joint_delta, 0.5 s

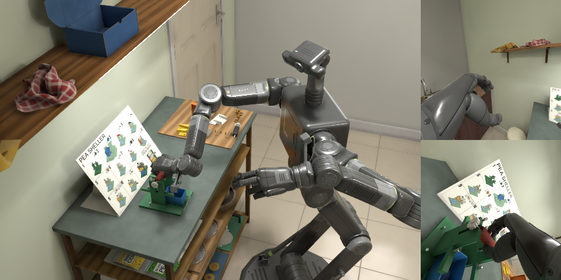R joints 93 3 -119 75 -130 99 -80, 568 -107 139, 8 -52 -85, 84 -42 34, 20, tips 16 29 124, 24 64 125, 7 64 125, -11 43 56, -22 42 51. L joints 84 118 -48 123 -70 41 -140, 335 421 507, 61 -45 -66, -80 -35 -50, 61, tips 15 -8 124, 24 -85 125, 6 -85 125, -10 -40 66, -21 -39 59. Torso joints 367. Base. Camera 557 1368 1382, -11 -80 -59, -99 16 -3

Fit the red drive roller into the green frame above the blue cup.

R460485480469482479520485t502519494i498490497m499492497r500500500l501500500 L500500500500500500500501t500500500i500500500m500500500r500500500l500500500 B500500500
